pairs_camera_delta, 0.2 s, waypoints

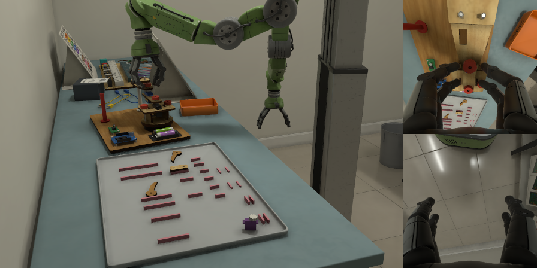R 363 -48 2084, 3 93 36, -100 5 -4, 126, tips 18 -74 147, 18 74 147, -18 74 147, -18 -74 147. L -181 -175 1423, 8 96 27, 91 -18 38, 37, tips 19 27 147, 18 -27 147, -18 -27 146, -18 26 146. Base. Camera 1314, -3 -93 -36

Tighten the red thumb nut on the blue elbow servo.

R: position x=+0 y=+0 z=+0 thumb thumb_x=+0 thumb_y=+0 thumb_z=+0 index index_x=+0 index_y=+0 index_z=+0 middle middle_x=+0 middle_y=+0 middle_z=+0 ring ring_x=+0 ring_y=+0 ring_z=+0 | L: position x=+0 y=+0 z=+0 rotation rx=+0.0 ry=+0.1 rz=+0.0 grip=-16 thumb thumb_x=-1 thumb_y=-8 thumb_z=+0 index index_x=+0 index_y=+8 index_z=+0 middle middle_x=+0 middle_y=+7 middle_z=+0 ring ring_x=+0 ring_y=-7 ring_z=+0 | base forward=+0 left=+0 turn_left=+0.0
